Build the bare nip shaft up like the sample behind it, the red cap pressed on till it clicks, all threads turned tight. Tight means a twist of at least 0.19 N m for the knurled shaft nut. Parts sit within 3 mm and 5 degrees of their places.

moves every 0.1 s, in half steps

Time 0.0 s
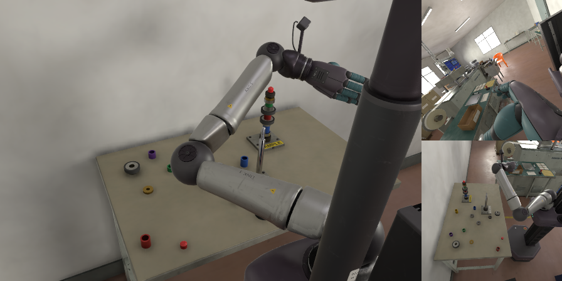C535 R597597456590532529533492406096t515488623i521606624m504606625r487607622l472604602e492625405

R504500498
Rm500498500
Ri498500500m500481499r500489501l500498501
Ri496500500m500456485r500458494l502476507
Ri495500500m502445462r502437467l506446496
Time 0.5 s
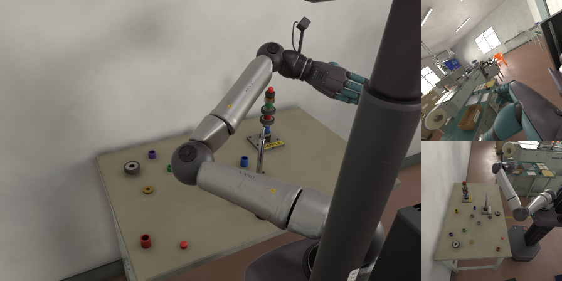C535 R597597456590532529533492406085t515488623i518605624m504571617r487576620l473588608e492625405

Rm502460457r503451448l507440468
Ri498500500m502484470l505463455
Rm501496488l501490465
Rm500499494l500500486
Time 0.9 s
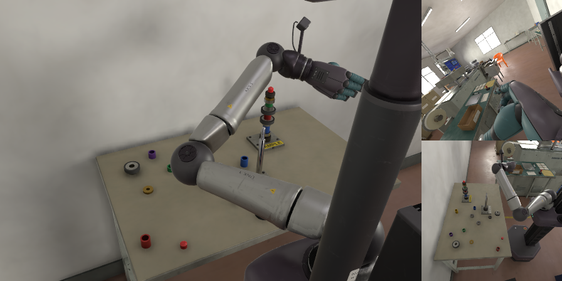C535 R597597456590532529533492406072t515488623i515605624m506544579r490540571l478538564e492625405

Rt500501500i500499500m500500495r500500495l500501494
R495504498498496501500t500512501i500489501
R482512499496490502500t500515501i500487501
R456528500493480503500t500513499i500485495
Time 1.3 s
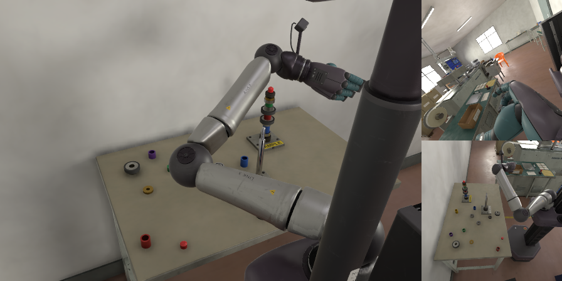C535 R595598456589533531536491407053t515501624i515593625m506544574r490540566l479539560e491625403

R431544503488470503500t500511493i500486487
R411558503485462505500t500512485i500493490
R401564506483456506500i500497492
R398568507481454507500t500503492i500498496
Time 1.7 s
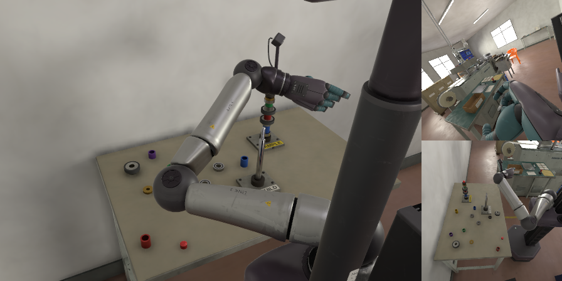C535 R581607458580538546555485418033t516514610i516581612m506544574r490540566l479539560e484629388

R399568509481454507500t500501500i500495497
R399570511481454507500t500506500i501492497m500500497r500500497l500500498
R399568511481452507500t500500499i500501499m500499500r500501500l501500500
R398568514481452507500m500500501r500500501
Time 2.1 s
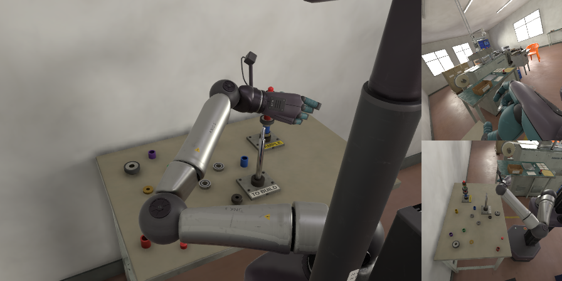C535 R566617460567545559572479434027t516517610i516576609m506544573r490540565l479539559e479632370

R399568515478452506500r500500501l500500501
R401568519478454506500
R401568524479454507500
R403568529481452507500
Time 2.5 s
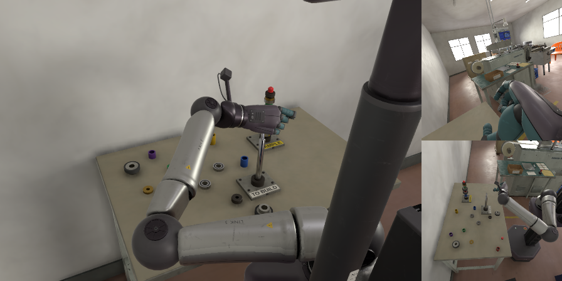C535 R547630464547555569588475460033t516514609i516580610m506544574r490540566l479539560e479631356

R403568533481452507500
R410572539481452507500
R417574545481452507500
R429580550481452507500
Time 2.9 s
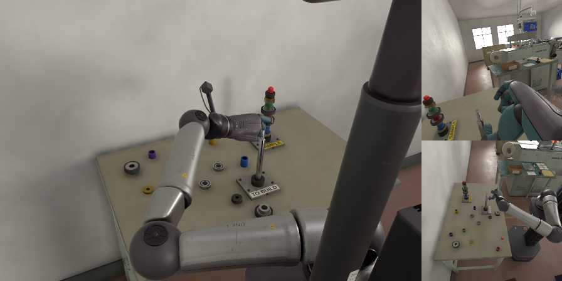C535 R531642471526564573596475487033t516514609i516580610m506544574r490540566l479539560e479629349

R437582555481452507500
R446586560481452507500
R454588563481452507500
R459592565481452507500
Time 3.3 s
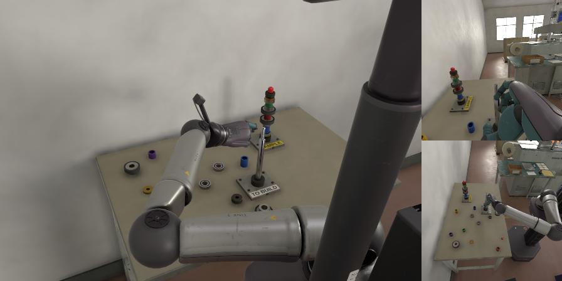C535 R522655480508571570597478512033t516514609i516580610m506544574r490540566l479539560e479623351

R464594565481454507500
R466594566481454507500
R470596569481452507500
R473598572481452507500
